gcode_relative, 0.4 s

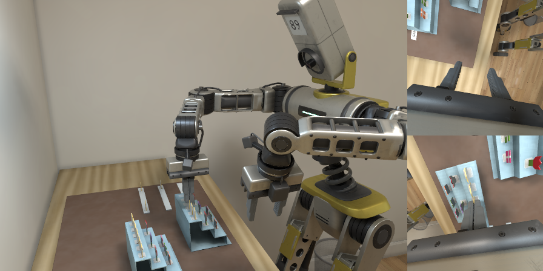R 498 -50 136, 0 0 -100, 99 -16 0, 0. L 444 243 220, -9 -33 -94, -98 18 3, 52. Base. Camera 856 816 605, -41 -86 -29, -90 43 -2

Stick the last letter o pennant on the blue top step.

T1 G91 G1 X-0.2 Y-0.2 Z-0.4 A0.0 B0.0 C0.0 S4.2
